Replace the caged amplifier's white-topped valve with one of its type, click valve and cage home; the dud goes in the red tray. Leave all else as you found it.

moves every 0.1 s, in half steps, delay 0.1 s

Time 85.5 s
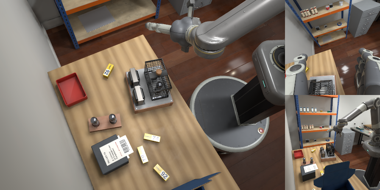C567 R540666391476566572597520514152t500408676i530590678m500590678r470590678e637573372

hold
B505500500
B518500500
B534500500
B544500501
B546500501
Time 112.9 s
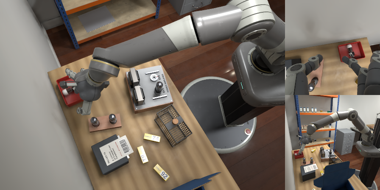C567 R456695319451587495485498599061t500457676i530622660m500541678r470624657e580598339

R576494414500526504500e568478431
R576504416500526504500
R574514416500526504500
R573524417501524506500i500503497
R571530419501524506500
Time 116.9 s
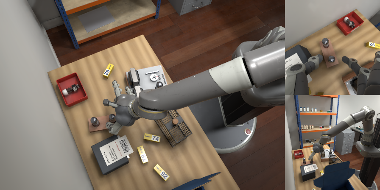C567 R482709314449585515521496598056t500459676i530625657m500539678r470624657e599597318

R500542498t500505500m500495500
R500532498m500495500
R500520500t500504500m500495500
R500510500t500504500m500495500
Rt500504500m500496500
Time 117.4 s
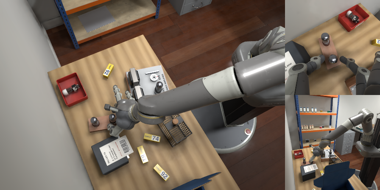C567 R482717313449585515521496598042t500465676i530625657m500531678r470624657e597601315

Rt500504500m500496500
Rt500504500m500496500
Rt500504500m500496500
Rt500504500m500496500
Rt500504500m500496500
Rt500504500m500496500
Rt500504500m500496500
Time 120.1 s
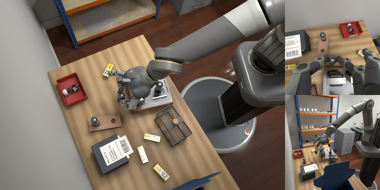C567 R494694332448585490475496597021t500476675i530599675m500520677r470600675e608577352

R531474546500468500500e527480565
R531474544500468500500e528484555
R535476544500466498500
R537478544500464498500
R543478545500462498500
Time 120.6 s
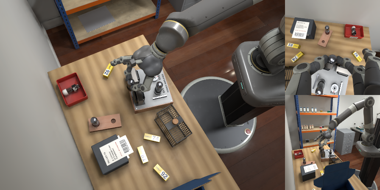C567 R504686345454585473443495582021t500476675i530599675m500520677r470600675e617572367

R549480546500458500500
R555486548500454500500
R559490553500452498500
R561492553500452498500
R555496548500456498500
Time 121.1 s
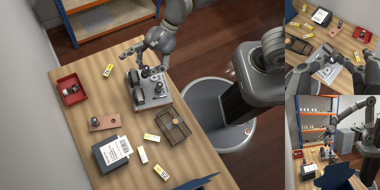C567 R519682357467584458416494554021t500476675i530599675m500520677r470600675e623570373

R546500541500462498500
R533504532500472496500
R522504521500482496500
R511502509
hold
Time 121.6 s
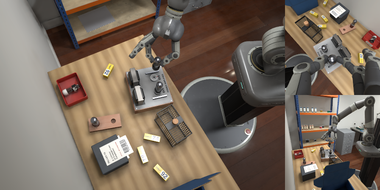C567 R527682364478585452406495534021t500476675i530599675m500520677r470600675e622571375

hold
hold
hold
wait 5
R500502500
hold
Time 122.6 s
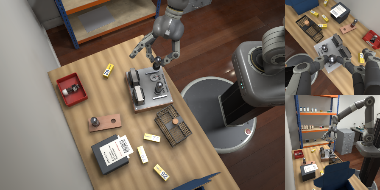C567 R527683364478585452406495534021t500476675i530599675m500520677r470600675e622571375

hold
R502516500
R502534500
R500548500
R500556500
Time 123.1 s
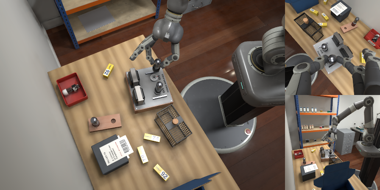C567 R527691364478585452406496534021t500476675i530599675m500520677r470600675e618572376

R500556500
R500550500
R502536500
R502520500
R500512500
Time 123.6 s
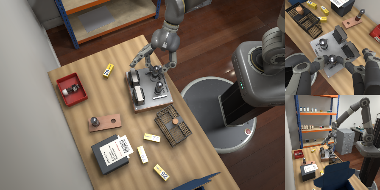C567 R527701364478585452406496534021t500476675i530599675m500520677r470600675e611574378

R500508500
R498506500
R496504500
R498504500
R500506500
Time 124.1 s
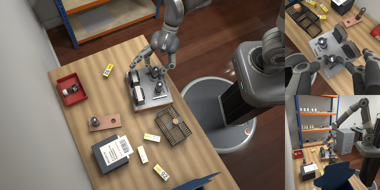C567 R527703364478585452406495534021t500476674i530599675m500520677r470600675e609575378

R500510500
R502514500
R502512500
hold
hold
R500514500
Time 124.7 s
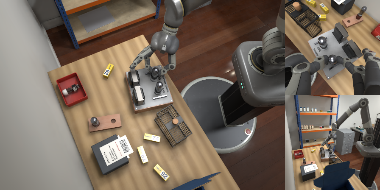C567 R527704364478585452406495534021t500477674i530599675m500520677r470600675e608575379

R500520500
R500524500
R500528500
R502526500
R502530500
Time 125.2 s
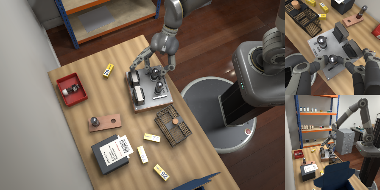C567 R527706364478584451406495534020t500477674i530599675m500521677r470600675e607576379

hold
R502528500502498498500
R502520500
R502514500
R502508500
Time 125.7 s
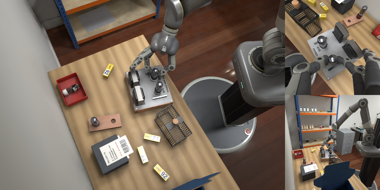C567 R527706364478585452406495534020t500477674i530599675m500521677r470600675e607576379

R502506500
R502506500
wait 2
R502502500
R502498500
hold
R502498500
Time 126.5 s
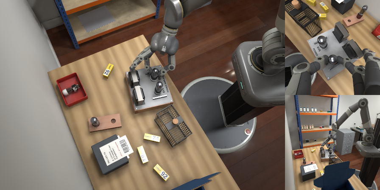C567 R527706364478585452406495534021t500477674i530599675m500521677r470600675e608575379

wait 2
Rt500517493m500472488
R502500500t500501500m500499500
Rt500498500m500501500
R500496500t500497500m500502500
R500478500t500496500m500502500
R500454496t500491500i500507496m500508500r500507496
R508436479500504500500t500484501i500514491m500516500r500514491
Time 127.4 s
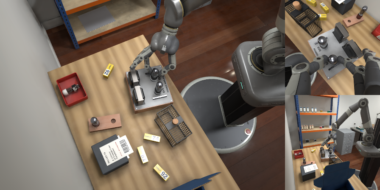C567 R527702364478585452406495534029t500473674i530599675m500525678r470600675e611574378

R515432451500508500500t500487501i500519487m500514500r500519487
R527456416500512500500i500517487m500509500r500517488
R537486387500516498500i500512490r500512491
R540502376500520498500i500507494r500507494
R542504374500520498500i500504497
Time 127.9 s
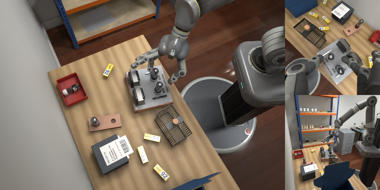C567 R535691340473585456411496546057t500459675i530622659m500539678r470623659e630569371

R542502378500518500500i500503498
R537502385500518500500r500504497
R533502403500516500500
R527502422498512500500r500503497
R518500448498508500500
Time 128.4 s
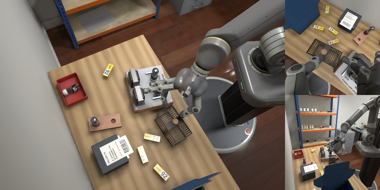C567 R544692313467586461419495558057t500459675i530625657m500539678r470624657e637568367

R509498469
R504498486498502500500
hold
hold
hold
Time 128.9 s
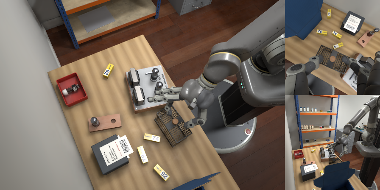C567 R546692307466585461421496561057t500459675i530625657m500539678r470625657e637568367

hold
hold
hold
R498516500t500504500m500495500
R498532502
R498540502t500504500m500495500
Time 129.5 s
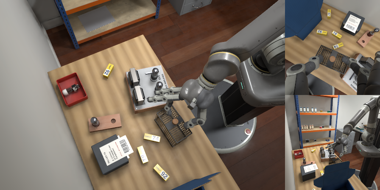C567 R546695307466585461421496561052t500461676i530625657m500536678r470625657e634569366

R498538500t500504500m500495500
R500530500t500504500m500495500
R500520502t500504500m500495500
R500510502502500500500t500504500m500495500
Rt500504500m500495500
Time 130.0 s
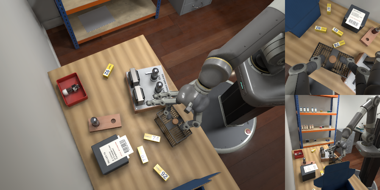C567 R545702307466585461421496561042t500465676i530625657m500530678r470625657e627570365

Rt500504500m500495500
Rt500504500m500495500
Rt500505500m500495500
R498502502500500500500m500495500
Rt500505500m500495500
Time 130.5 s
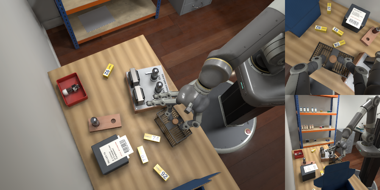C567 R546702307466586461421496561032t500468676i530625657m500523678r470625657e627570365

Rt500505500m500495500
Rt500505500m500501500
Rt500505500m500501500
Rt500506500
hold
Rt500506500
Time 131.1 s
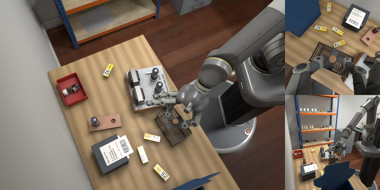C567 R545702307466586461421497561024t500475676i530625657m500522678r470625657e627570365

Rt500506500
R498498502t500506500
R498482500t500507499
R498458500t500507497i500499501m500490497r500499501
R499430506t500519491i500495504m500469486r500494505
R496414516500502500500t500531484i500493506m500453473r500493506
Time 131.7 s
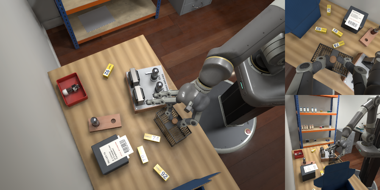C567 R545696307466586461421496561013t500482675i530625657m500518677r470624657e635569366

R488406533500506500500t500531483i500493506m500457472r500492506
R484402551500510500500t500498504i500504497m500506506r500504496
R479402566500512498500
R475408578500514498500t500498503m500505505
R470422589500516500500t500503501m500499502
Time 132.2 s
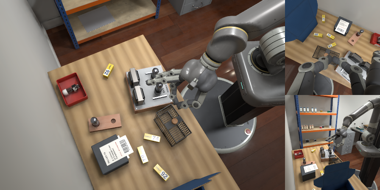C567 R540667322462586464427496568001t500487676i530623658m500511678r470623658e654569370

R469438599500518500500t500504500m500496500
R466468605500518498500t500503499m500496499r500501500
R467498601500518498500t500516492i500499501m500475487r500498502
R471518583500516500500t500513494i500490508m500481491r500493506
R479524564502512500500t500506497m500491496
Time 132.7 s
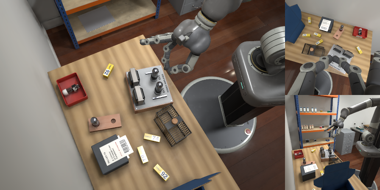C567 R532660349457585470439497579000t500490675i530622660m500508677r470622659e654569370

R487520541502508500500t500501499i500491507m500498499r500492506
R491514525502506500500i500493505r500492506
R497506512t500501499i500496503r500492506
Ri500498501m500497499r500493505
Ri500500499
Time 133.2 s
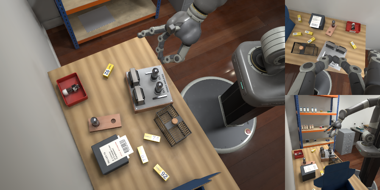C567 R530664355456586473443497582000t500489675i530611668m500509678r470612667e652568370

Ri500501499r500498501
Ri500499500r500501500
Ri500499500r500501499
hold
Ri500501500
Ri500501500
Rr500501500
R502502496m500498499r500501500
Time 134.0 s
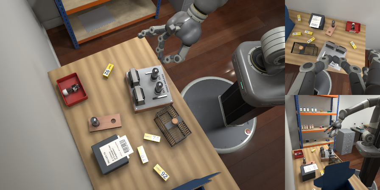C567 R530664355456586473443496582000t500489675i530611668m500509678r470610668e652568370

R506512481500496500500t500494500i500503498m500505500r500504498
R512524461500492500500t500481501i500510493m500519501r500509493
R519538436500486500500t500473501i500513490m500527501r500513490
R528550412500482500500t500476500i500511491m500524500r500511491
R531560399500480500500
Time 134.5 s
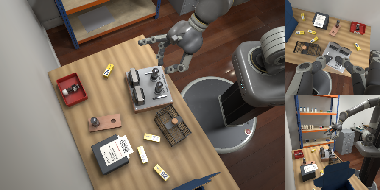C567 R533670344459586470436496577034t500471676i530621660m500528679r470621660e650568370

R534562395500478502500i500504496
R533562397498478502500m500502500
R531558403498480500500t500500501m500499500
R525548418500482500500t500501500i500504496m500499500
R519538434500486500500t500501500
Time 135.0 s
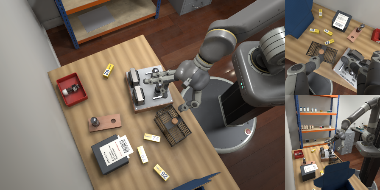C567 R542687316465586463422496563053t500461676i530622660m500537678r470624658e640568368

R515524455498490500500
R509514475i500503497
R503506488
hold
Ri500505496
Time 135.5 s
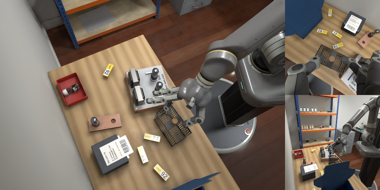C567 R545692307467586460419496558052t500461676i530621660m500537678r470624658e635569366

hold
Ri500504496
Ri500501499
hold
hold
